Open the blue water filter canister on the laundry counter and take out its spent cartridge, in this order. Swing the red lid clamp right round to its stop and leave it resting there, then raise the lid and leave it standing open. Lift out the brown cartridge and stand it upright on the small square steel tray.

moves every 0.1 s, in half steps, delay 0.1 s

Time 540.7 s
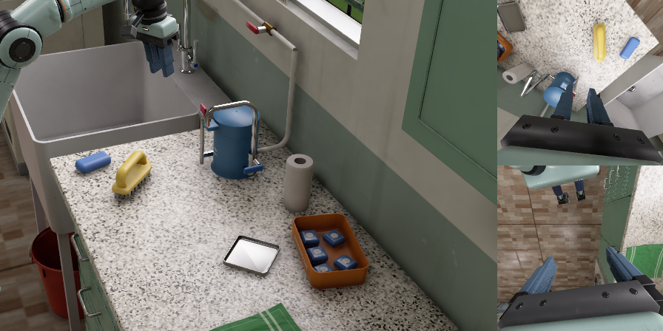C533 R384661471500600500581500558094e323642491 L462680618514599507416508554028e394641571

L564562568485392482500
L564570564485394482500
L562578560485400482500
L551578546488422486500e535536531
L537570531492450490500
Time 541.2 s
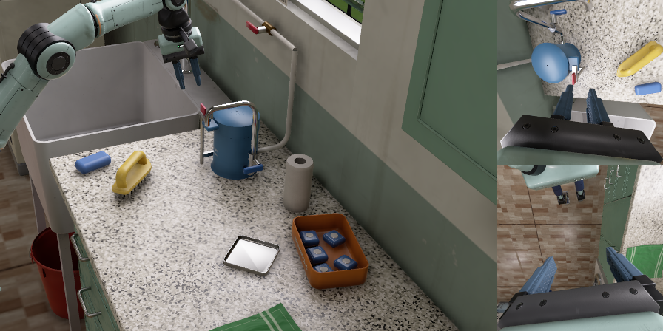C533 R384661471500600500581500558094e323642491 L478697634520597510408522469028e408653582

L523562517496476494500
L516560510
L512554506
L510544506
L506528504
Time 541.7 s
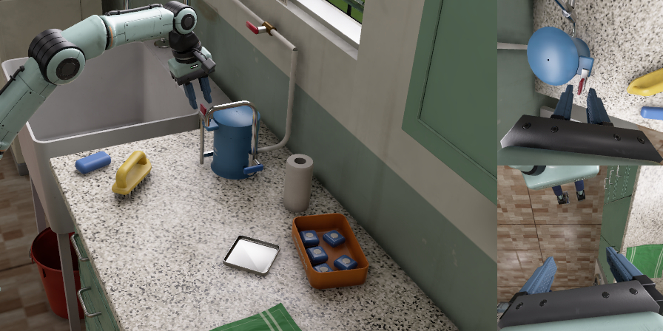C533 R384661471500600500581500558094e323642491 L481709637522597510412524459028e411656584

L502514500
hold
hold
hold
L500500500500500500472
hold
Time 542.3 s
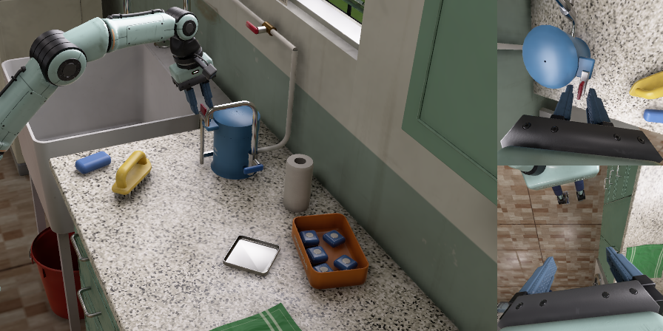C533 R384661471500600500581500558094e323642491 L482712637522597510412524459028e411656584

hold
hold
hold
L500500500504518502500
L500500500510546504500
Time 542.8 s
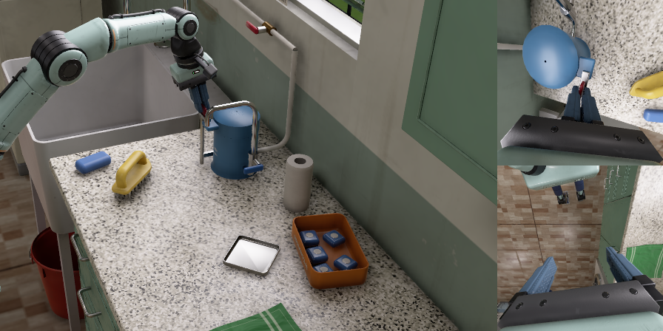C533 R384661471500600500581500558094e323642491 L482712637521597510412524459008e412657584

L500500500520580507500
L500500500528608509500
L500500500532618509500
L500502500530624509500
L500504500528622509500
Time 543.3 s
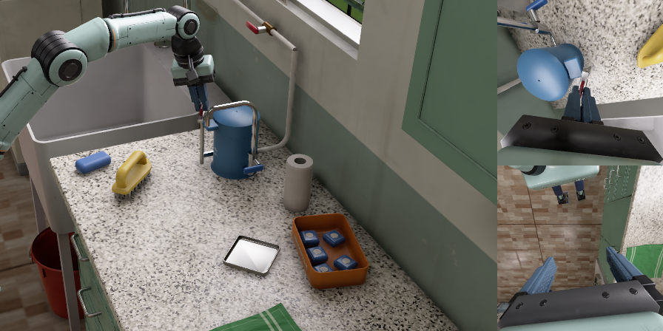C533 R384661471500600500581500558094e323642491 L482712637521597510403519518008e411657585

L500504500526616509500
L500506500522602507500
L500506502518584505500
L502506500512558502500
hold
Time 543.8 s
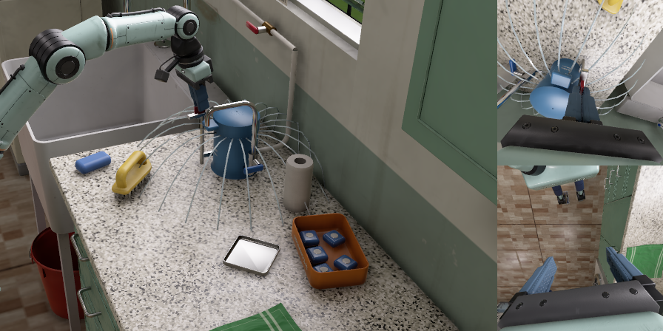C533 R384661471500600500581500558094e323642491 L482711637521597511450501587006e410656586

hold
L502506500502508500500
hold
hold
L502506500502508500518
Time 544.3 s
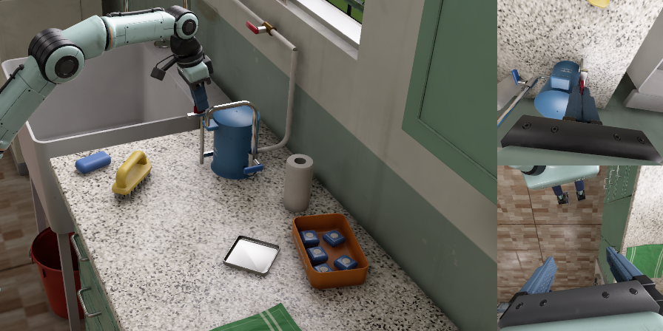C533 R384661471500600500581500558094e323642491 L482711637521597510459499591006e410656586

hold
hold
hold
hold
L492490496500498496500
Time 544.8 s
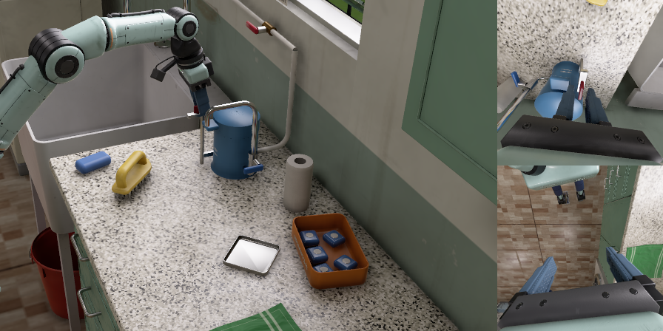C533 R384661471500600500581500558094e323642491 L482712637522597511461499592024e410656586

L482478493502492492500
L467466481506492484500
L453462469509494478500
L457474451511498476500
L472496435511500474476
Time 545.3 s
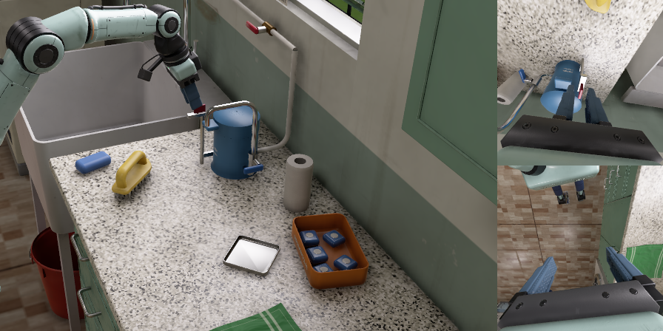C533 R384661471500600500581500558094e323642491 L476706634532594515457500590024e402647579

L498530434511500474500
L514562450511500474500
L527584475509500478500
L536590501509500480500
L543576517
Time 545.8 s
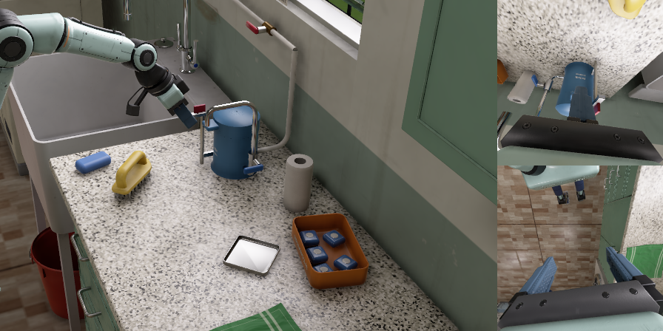C533 R384661471500600500581500558094e323642491 L477717623550584523458500591000e391640568

L543552523504500494500
L535512519
L520476511
L510442506502500496500
L516420510504500492500
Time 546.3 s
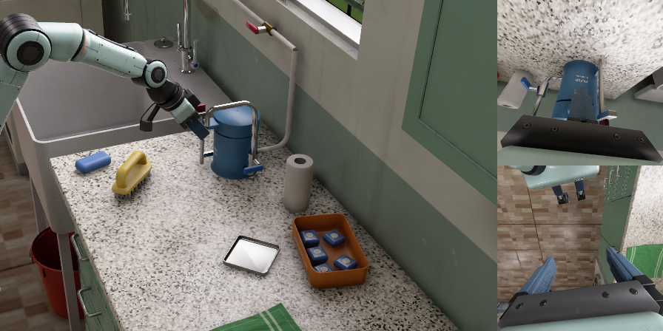C533 R384661471500600500581500558094e323642491 L484723626553581525458500591000e398644573

L526412513506500490500
L539406519506500486500
L551404524508500484500
L563408530507500482500
L577420536509500480500
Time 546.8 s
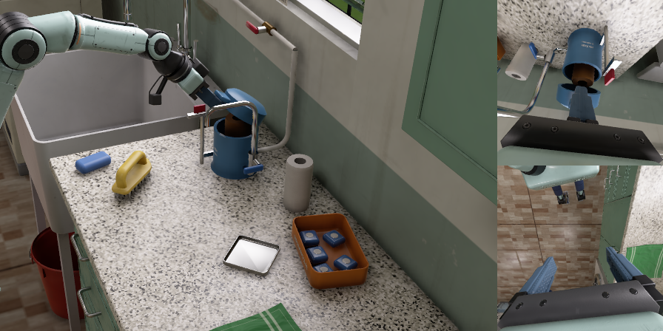C533 R384661471500600500581500558094e323642491 L492702630560575528458500591000e396642572

L587434541509500480500
L593450543509498480500e549542541
L593466543509498480500
L585482539507500482500
L575494534508500486500
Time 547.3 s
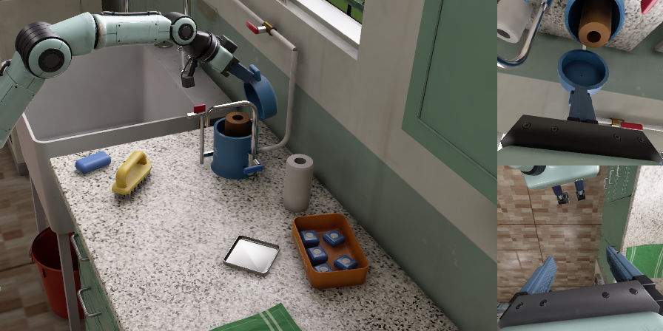C533 R384661471500600500581500558094e323642491 L512690639570563533457500590000e406650579

L559500526504500490500
L543504519502500494500
L524506511
L512506506
hold
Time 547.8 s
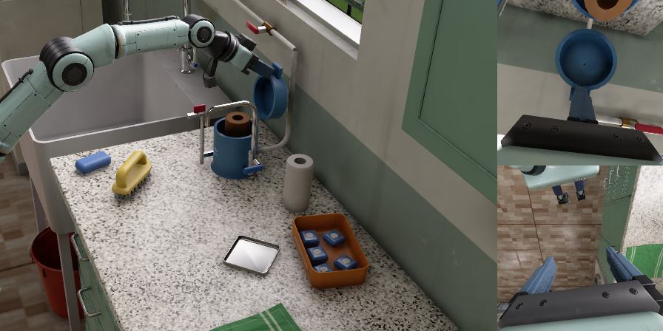C533 R384661471500600500581500558094e323642491 L523690644574558535458500591000e415661586

hold
hold
L486502492498498504500
L463504483496498510500
L435508474491496520500
L417518470487496526540
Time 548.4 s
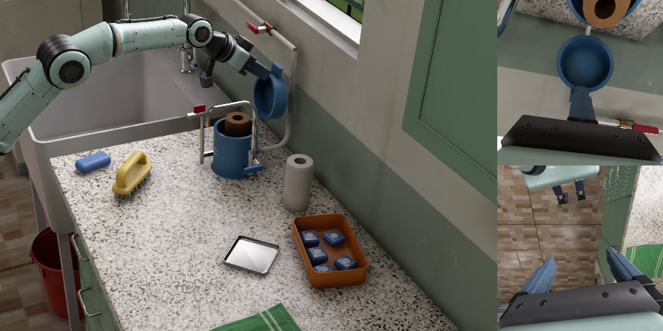C533 R384661471500600500581500558094e324642491 L519690642572561534457500590000e413659584

L419542472485494530540
L433568480485494532540
L462590489485494532540
L484600498485494530528
L504598506489496520500
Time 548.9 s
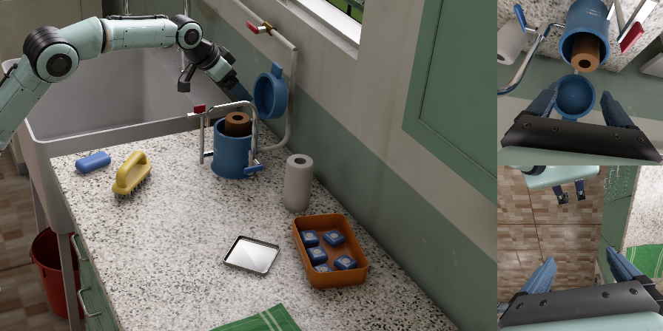C533 R384661471500600500581500558094e324642491 L504703638553579529453500588084e409653581

L514588508
L514566510
L512546506
L506524504
hold
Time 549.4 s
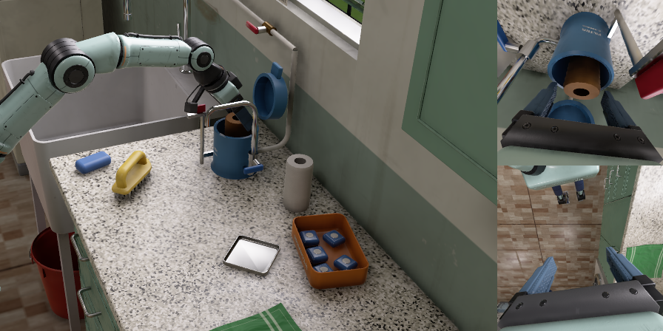C533 R384661471500600500581500558094e323642491 L507720639548584526452500587084e415661585

hold
hold
L500498500500500500468
hold
hold
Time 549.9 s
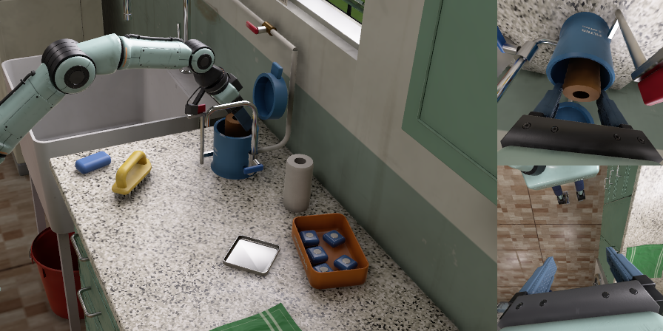C533 R384661471500600500581500558094e324642491 L507720639548584526452500587063e416661585

hold
L500498500
L500486500
L500466500500500500495
L498432498502500498500
L494402494
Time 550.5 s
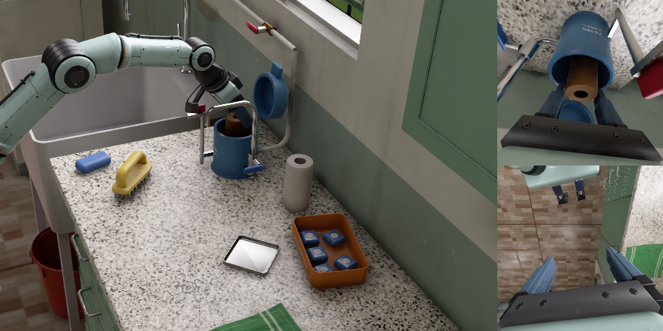C533 R384661471500600500581500558094e324642491 L507717639548584526452500587056e415660584

L490386488502500496500
L486386484504500494500
L488404484504500494500
L490430486504500494500
L494462492
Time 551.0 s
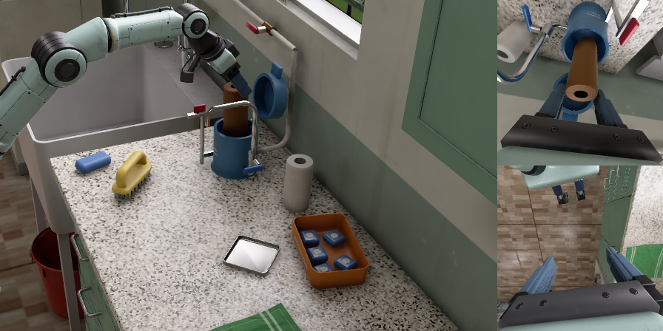C533 R384661471500600500581500558094e324642491 L505693637551581528452500587055e411655581

hold
hold
hold
L480500485
L459498465500502502500
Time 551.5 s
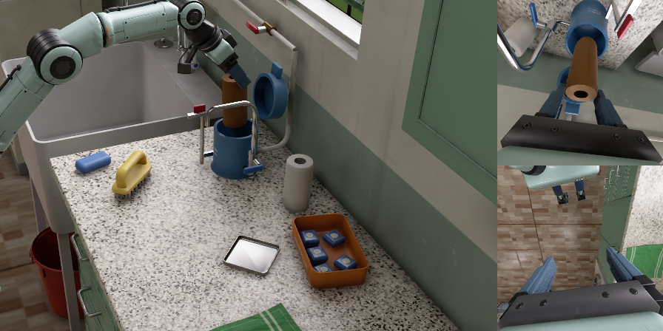C533 R384661471500600500581500558094e324642491 L504690636552581529451500587055e410654581

L430496442500504502500
L414496429498506502500
L402500419498510502500
L401500413498512502500
L409500405498516502500e400458437
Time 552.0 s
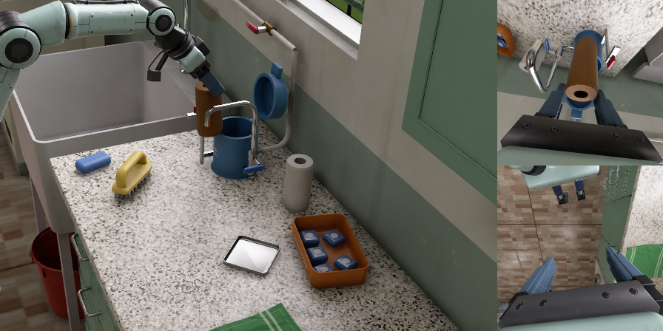C533 R384661471500600500581500558094e324642491 L487690622552581526456500590055e394641570

L423500396498516502500
L451500389500518504500
L481502385500518504500
L518500381498520502500
L544500381498520502500
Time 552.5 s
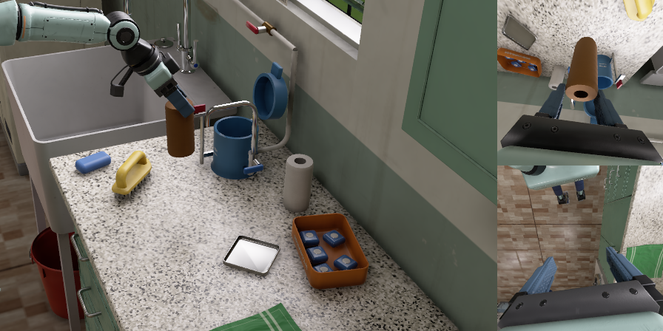C533 R384661471500600500581500558094e324642491 L474690597554582519468499595055e375634558

L567500384498520502500
L579504390500520502500
L587514397500520500500
L589526403498518500500
L587542411498514500500
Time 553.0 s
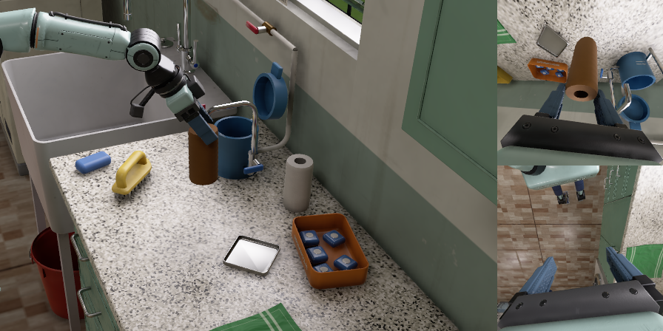C533 R384661471500600500581500558094e323642491 L491692572555583510483499599055e382636560

L586554415498512502500
L584568421500510500500
L578576428500508500500
L566576438500506500500
L553570450
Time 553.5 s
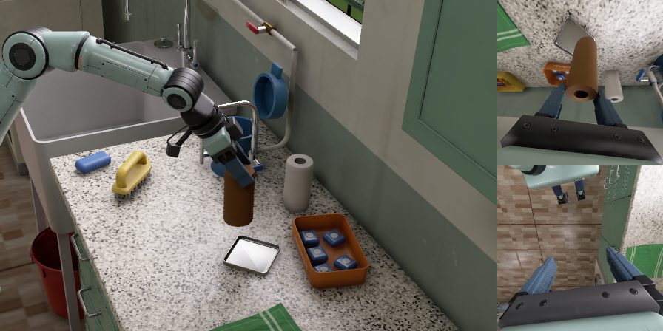C533 R384661471500600500581500558094e323642491 L511708552555584505492500600055e407649568

L537554465
L523540479
L512520490
hold
hold
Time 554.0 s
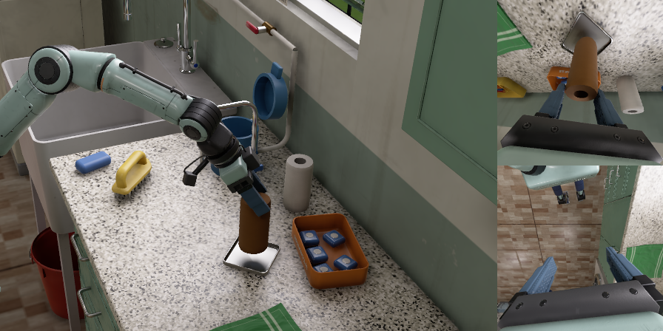C533 R384661471500600500581500558094e324642491 L517716547555584504493500600055e415654568

hold
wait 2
L498518500e504504508
L498532498
L498538498
L500526498
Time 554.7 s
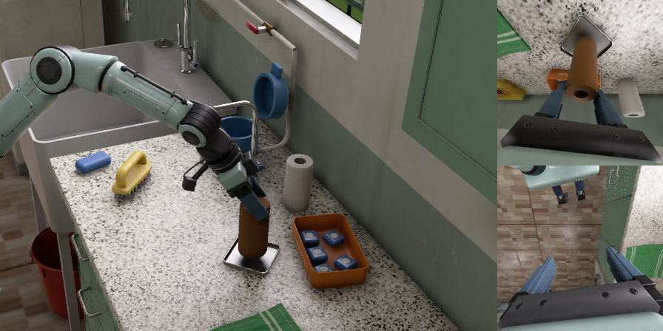C533 R384661471500600500581500558094e323642491 L517720547555584504493500600055e415655568

L498514498
hold
L500502500
hold
L500502500
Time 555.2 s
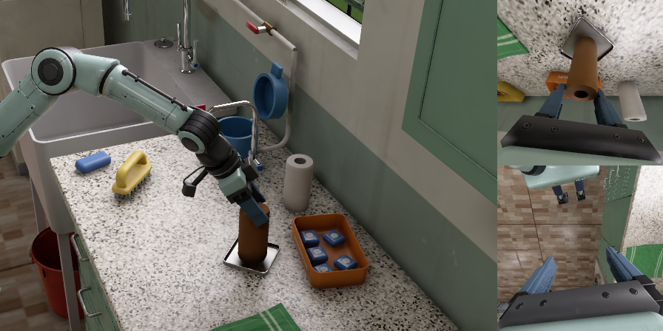C533 R384661471500600500581500558094e323642491 L517722547555584504493500600055e416656568

L500504500500500500529
hold
L500502500
hold
L498494500
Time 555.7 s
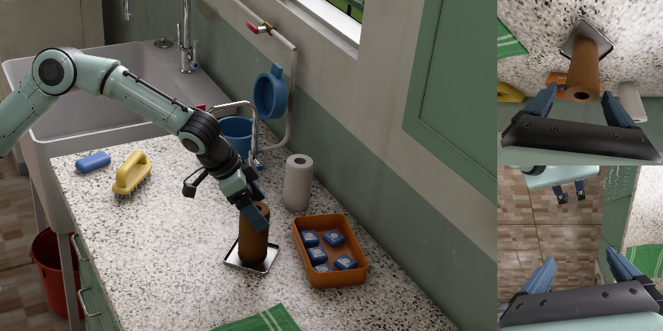C533 R384661471500600500581500558094e323642491 L517723547555584504493500600084e416656569

L490478498
L478456499
L462430497
L452410497500500500510
L448402496
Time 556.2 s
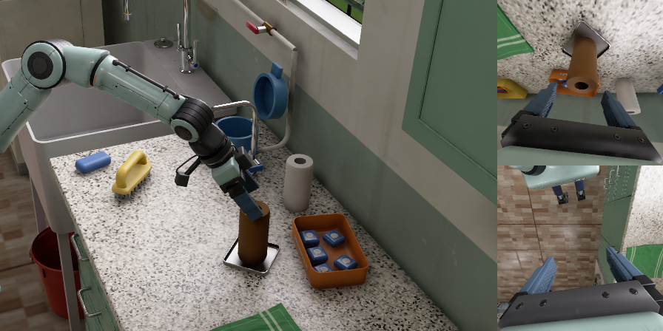C533 R384661471500600500581500558094e323642491 L512714546555584504493500600084e412652568

L452412497
L468442497
hold
hold
hold
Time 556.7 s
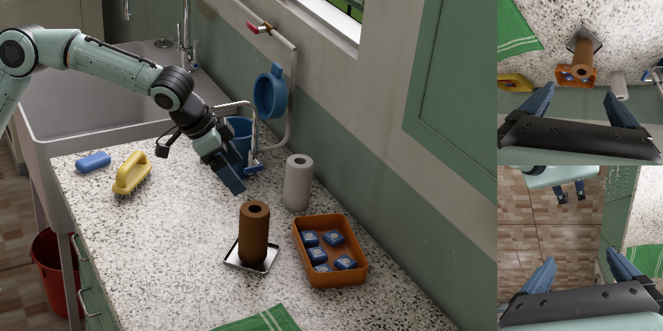C533 R384661471500600500581500558094e323642491 L504699546555584504492500600094e401644565

hold
hold
hold
hold
hold
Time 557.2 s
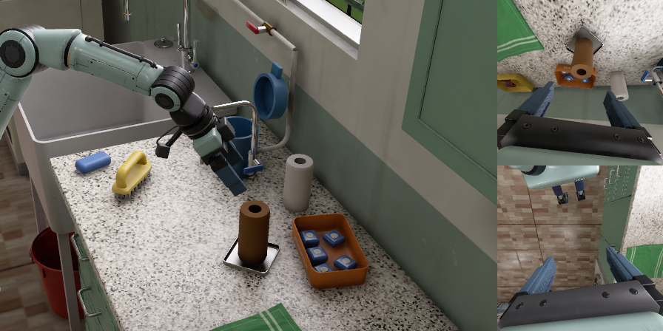C533 R384661471500600500581500558094e323642491 L504699546555584504492500600094e401644565

hold
hold
hold
hold
hold
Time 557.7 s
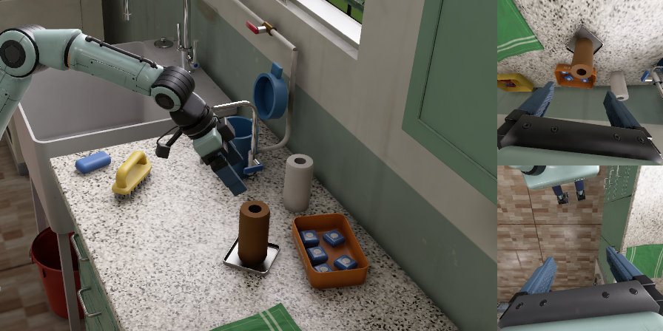C533 R384661471500600500581500558094e323642491 L504699546555584504492500600094e401644565

done
